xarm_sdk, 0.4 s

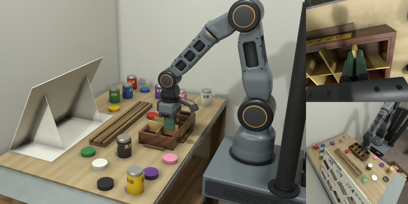R 365 6 872, -2 0 -100, 0 100 0, 3. Base. Camera -63 1099 1444, 39 -84 -38, -91 -41 0
arm.set_servo_cartesian([365.2, 6.3, 871.8, 180.0, -1.3, -179.8])
arm.set_gripper_position(28)
base.move(0.0, 0.0, 0.0)

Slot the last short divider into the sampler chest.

arm.set_servo_cartesian([365.3, 6.4, 859.2, 180.1, -1.1, -179.9])
arm.set_gripper_position(1)
base.move(0.1, 0.0, 0.0)
